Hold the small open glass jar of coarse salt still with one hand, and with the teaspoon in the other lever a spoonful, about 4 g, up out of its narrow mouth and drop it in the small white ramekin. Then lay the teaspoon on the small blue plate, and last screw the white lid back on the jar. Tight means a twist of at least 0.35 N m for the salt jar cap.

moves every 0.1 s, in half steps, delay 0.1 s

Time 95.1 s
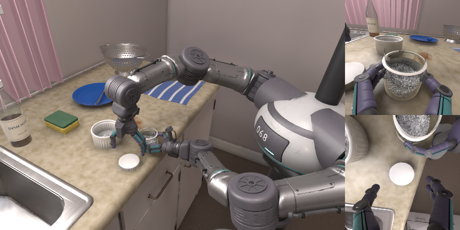C535 R474606366500600500598500478073t500457596i508541597m492542597e515562404 L486614386413514547548500588051t500533595i508470596m492470596e541591316

R500540500
R501546502
R501542502
R500532500
R500524500
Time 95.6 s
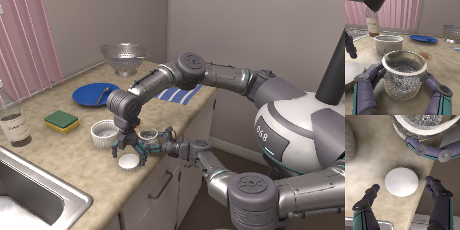C535 R475616366500600500598500478073t500457596i508541597m492542597e514567405 L486614386413514547548500588051t500533595i508470596m492470596e541591316

R500512500
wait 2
Rt500502500m500498500
Rt500505500i500496500m500495500
Rt500505500m500495500
Rm500495500
Rt500502500i500496500m500495500
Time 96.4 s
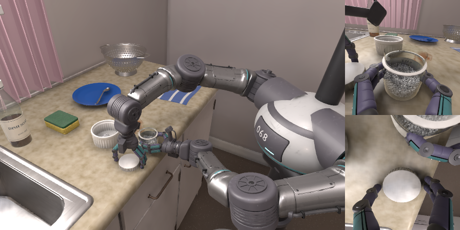C535 R474618366500600500598500478066t500461596i508539597m492538597e513568405 L486614386413514547548500588051t500533595i508470596m492470596e541591316

Rt500502500m500495500
Rt500502500i500496500m500495500
Rt500503500i500496500m500495500
Rt500503500i500496500m500495500
Rt500503500i500496500m500495500
